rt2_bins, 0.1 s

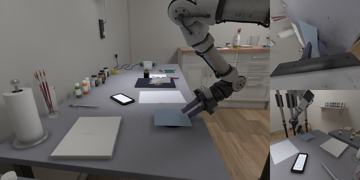R 450 -287 32, 84 -4 -54, -54 2 -84, 24. Camera 748 239 343, -15 -93 -33, -98 17 -4

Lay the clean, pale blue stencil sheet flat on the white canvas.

0 128 128 129 128 128 128 254
